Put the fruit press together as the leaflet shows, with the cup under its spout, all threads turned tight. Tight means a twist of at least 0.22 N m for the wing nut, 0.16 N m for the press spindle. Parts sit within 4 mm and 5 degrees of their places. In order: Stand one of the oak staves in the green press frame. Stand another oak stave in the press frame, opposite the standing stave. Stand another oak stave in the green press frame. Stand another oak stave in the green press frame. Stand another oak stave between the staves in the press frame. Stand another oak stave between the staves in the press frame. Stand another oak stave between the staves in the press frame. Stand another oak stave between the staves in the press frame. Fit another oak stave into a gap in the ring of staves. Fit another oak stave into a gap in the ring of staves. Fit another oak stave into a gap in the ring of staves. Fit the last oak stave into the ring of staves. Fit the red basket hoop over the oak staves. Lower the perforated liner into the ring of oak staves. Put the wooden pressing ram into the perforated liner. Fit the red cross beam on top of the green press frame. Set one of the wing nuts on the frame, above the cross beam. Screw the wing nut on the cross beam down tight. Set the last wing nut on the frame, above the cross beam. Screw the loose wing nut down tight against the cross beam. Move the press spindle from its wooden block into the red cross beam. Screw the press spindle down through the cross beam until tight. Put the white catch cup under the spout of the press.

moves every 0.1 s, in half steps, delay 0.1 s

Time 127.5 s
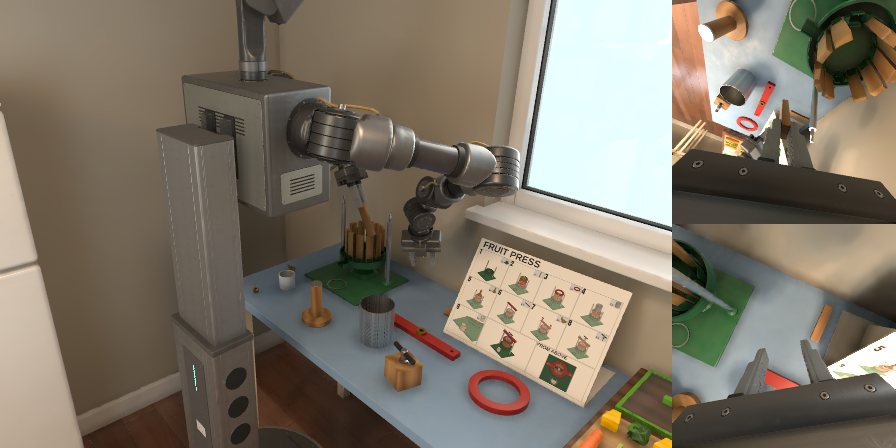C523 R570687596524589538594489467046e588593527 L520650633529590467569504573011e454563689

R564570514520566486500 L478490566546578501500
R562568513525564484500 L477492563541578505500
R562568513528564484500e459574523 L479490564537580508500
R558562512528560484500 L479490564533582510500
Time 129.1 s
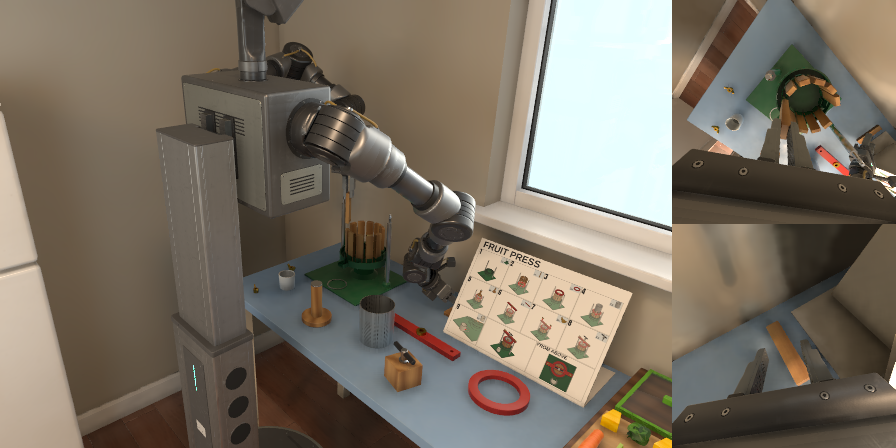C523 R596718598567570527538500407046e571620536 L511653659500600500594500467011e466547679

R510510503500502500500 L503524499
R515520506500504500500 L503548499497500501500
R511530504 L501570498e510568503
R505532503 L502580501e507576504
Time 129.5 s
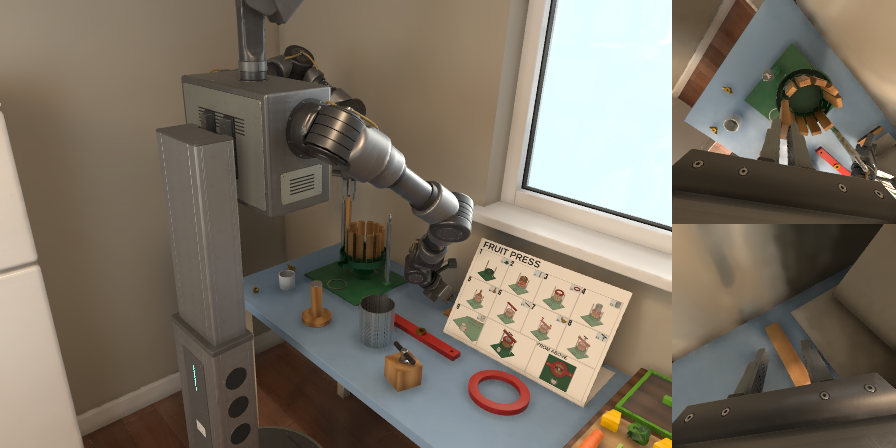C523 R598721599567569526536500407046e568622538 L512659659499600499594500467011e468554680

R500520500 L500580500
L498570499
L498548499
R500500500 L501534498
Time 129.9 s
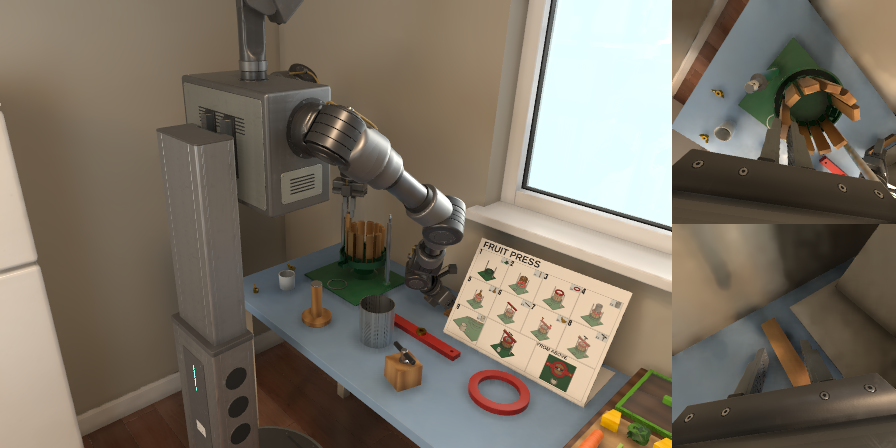C523 R598724599567570526536500407046e567624539 L512674659499600499594500467011e469566679

R500500500 L500528500
R500500500500500500460 L500530500
R500500500500500500460 L500532500e498536499
R500500500500500500460 L500530500e492542502
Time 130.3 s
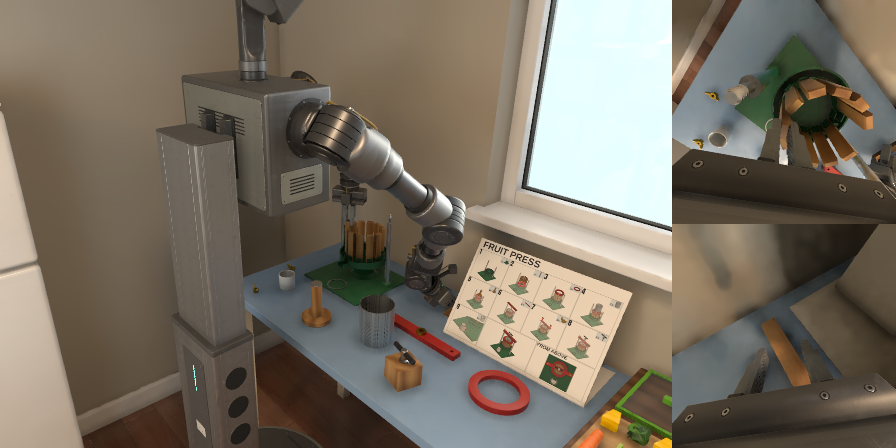C523 R598724599567570526536500407046e566624539 L512679659499600499594500467011e470569678

R500500500500500500464 L500518500e495528501
L500508500
hold
hold
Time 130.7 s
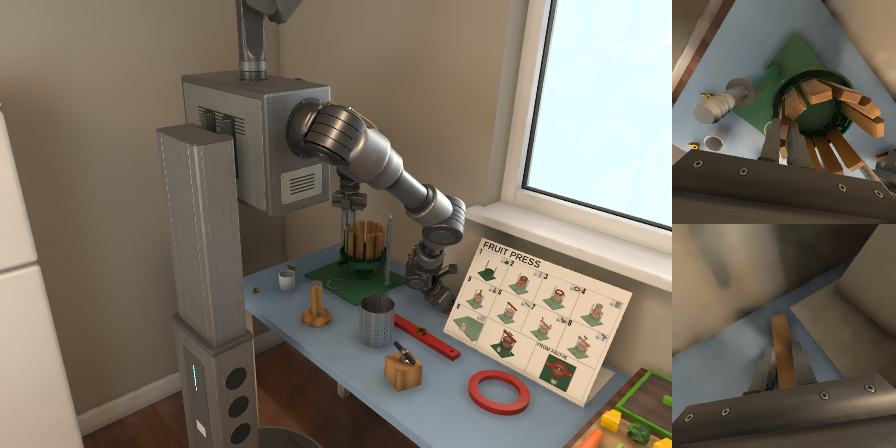C523 R598724599567570526536500407022e566624539 L512683659499600499594500467011e469575678

hold
hold
hold
R494476506 L500504500498500499516
R489454512
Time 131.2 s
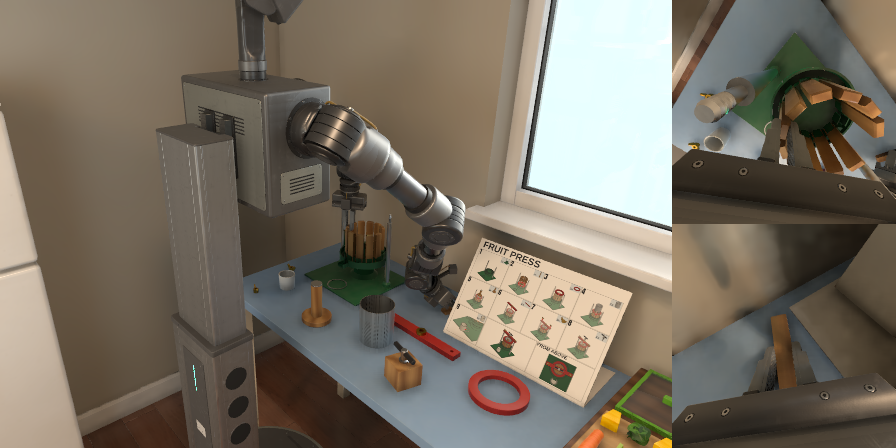C523 R598724599567570526536500407022e566624539 L512683659499600499594500467011e469575678

R486440517498490503500
R485440514496480507500 L500500500500500500500
R479416516496466511500
R472394516495456513500 L501494498
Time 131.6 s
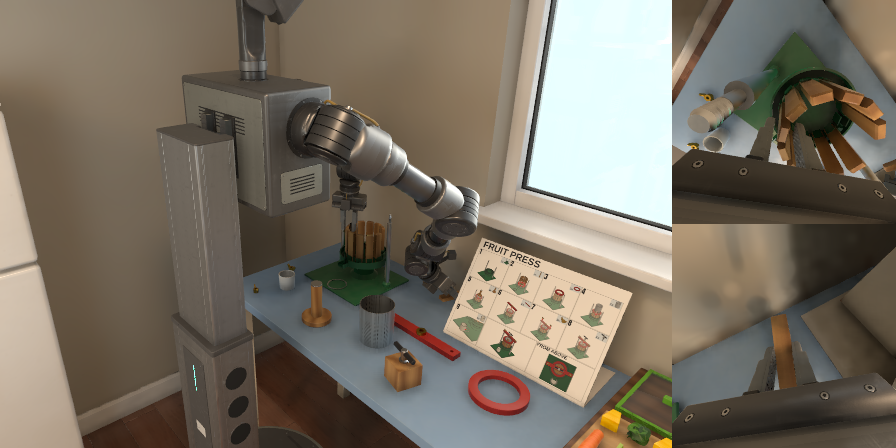C523 R594710602561573532547500412022e576613534 L512684659499600498594500467027e469575679

R469372521496448514500 L500472500
R465368524499444513500e561386459 L497448501
R463366525500444512500e551384460 L495442501498502496500
R460366525503442511500e540390458 L492448502491504492503
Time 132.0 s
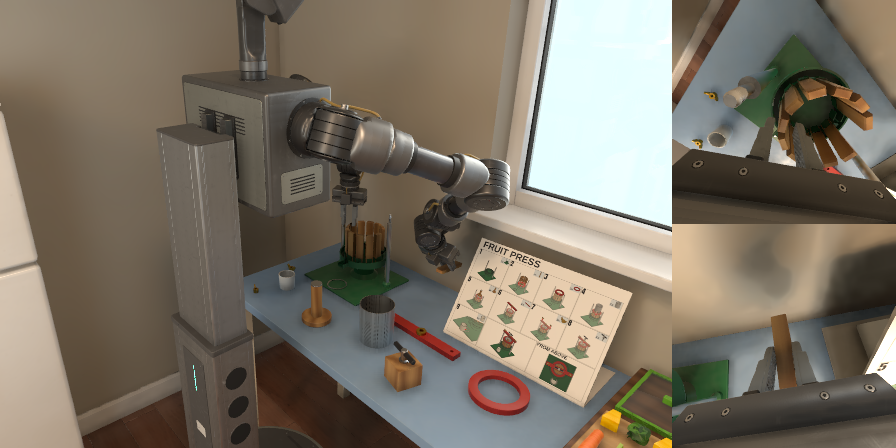C523 R588684607539577550576504435022e589591526 L512676659500600498594499467027e467569681

R451370529506440510500 L490450506479512481500
R442374536508438509500 L488444509470518469500
R426380548512434507500 L482434511464522458500
R411392555515432506500 L480426511461522455500
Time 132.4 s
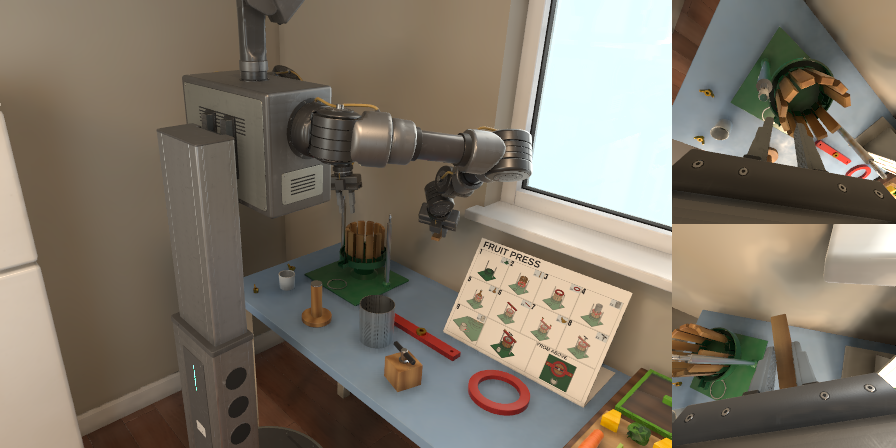C523 R579662612514576563594511466022e593577520 L510666660514598483589480460030e455565688

R395408562520432505500 L479420513462522450500
R388422567525434505500e496482530 L479418513463522448504
R380444572528440504500e492502551 L480418511465520448500
R381458574528444504500e487516562 L480416514467518449503
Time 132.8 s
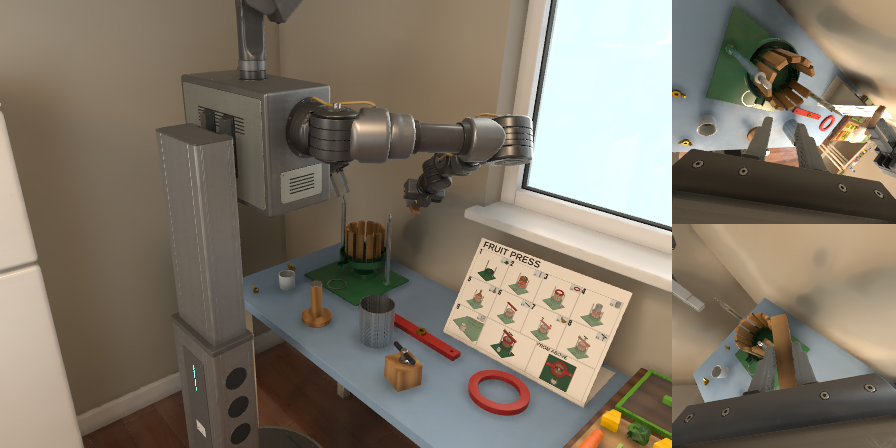C523 R555643626477565572597514518022e593569524 L505648663543577453566438458034e419565698

R376474574529448503500e480534574 L478418515468516447500
R375476576533450503500e475534580 L479418516469514445500
R377482572533456503500e468546579 L482436511474512453500
R385480568533460503500e464544578 L490452506479508460500
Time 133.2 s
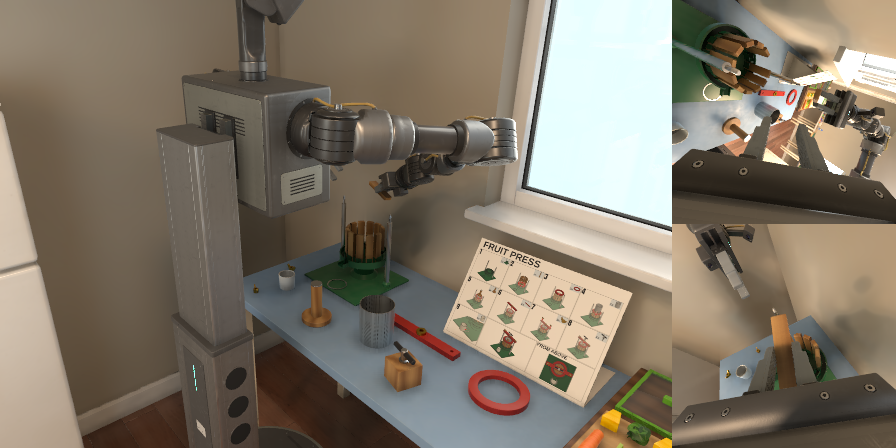C523 R530638641451549572585508553022e588576540 L501633666560548435535412468035e401570698

R406484554529468503500 L503472495488504477500
R434490538522476501500 L511490485493502492500
R466492519512488503500
R488498505
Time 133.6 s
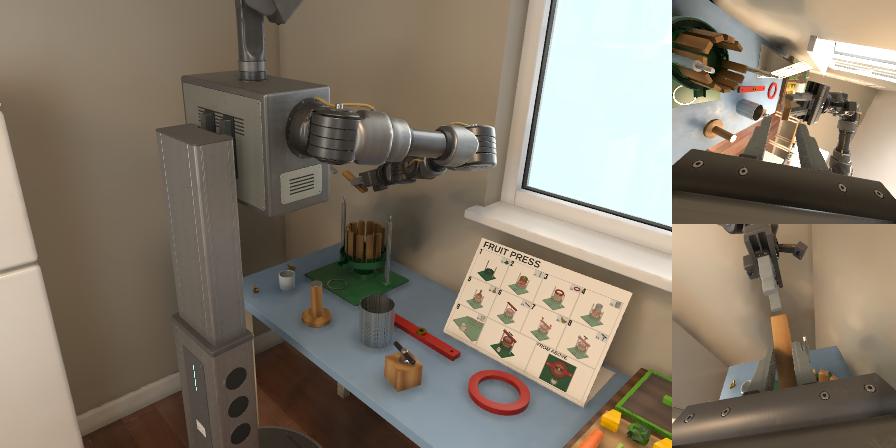C523 R515636650438538569574500567022e583581549 L502629664563537432525407472035e399572697

L502500497
hold
hold
hold
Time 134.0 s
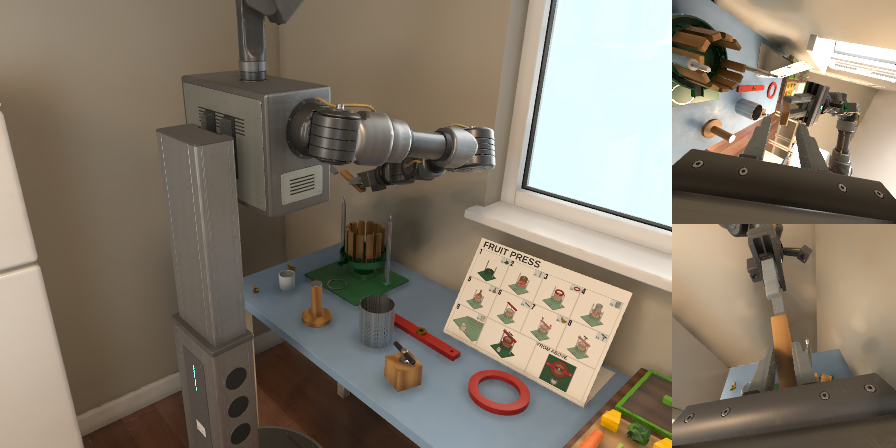C523 R515636650437537569574500567022e583582550 L502629664562537431525407473035e399573697

hold
R503500499
hold
hold
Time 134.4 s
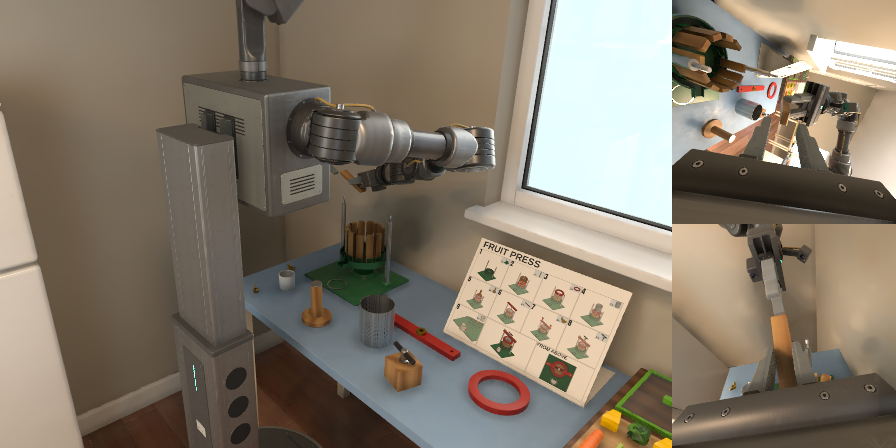C523 R515636650437537569574500567022e583582550 L502629664562537431526407473035e399573697

hold
L512506486
L528512472501500503500
L534516464e537506503
L530514469
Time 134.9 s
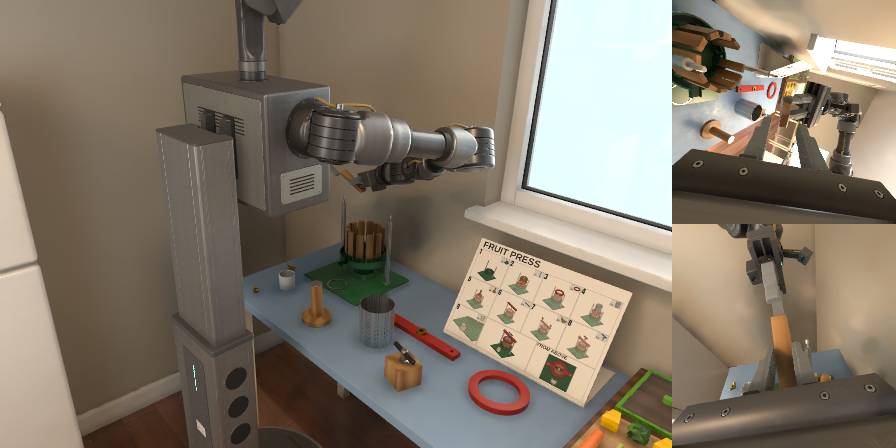C523 R515636650438537569574500567022e583582550 L505631660562538431526408472035e404574698

L517510482
L505504491
L499500502500500500500
L497498501500500500465
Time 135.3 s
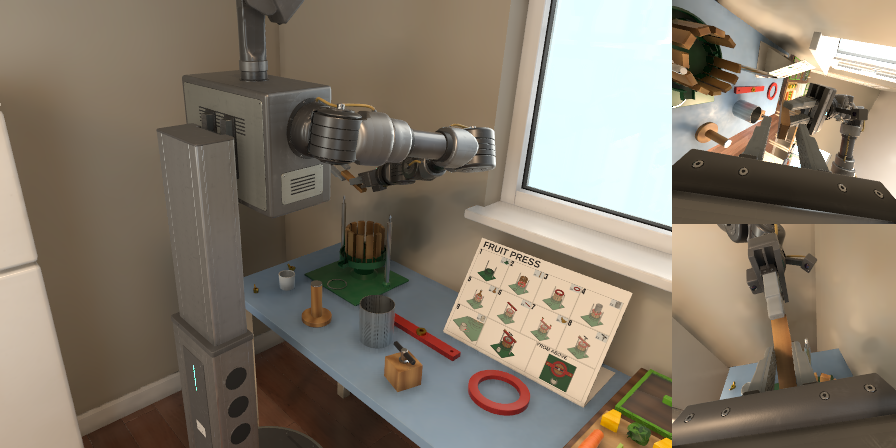C523 R515636650437537569574500567022e583582550 L509632657562538432527408472035e406575698

hold
hold
hold
hold
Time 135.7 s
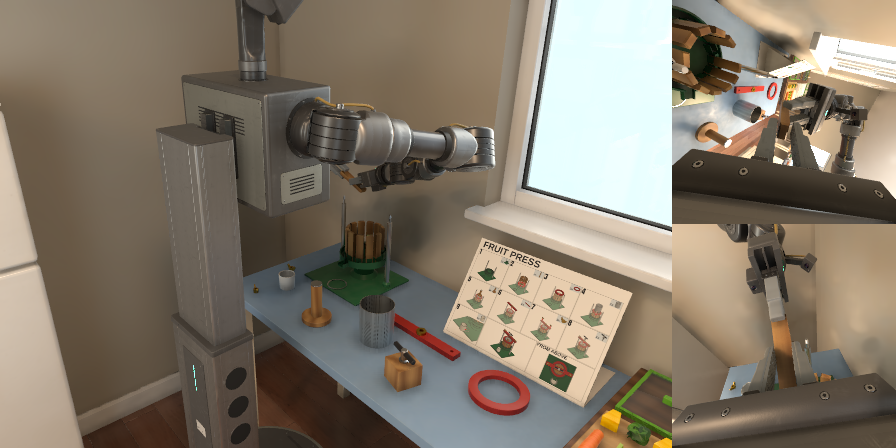C523 R515636650437537569574500567022e583582550 L509632657562539432527408472011e406575698

hold
R500500500500500500523
hold
hold
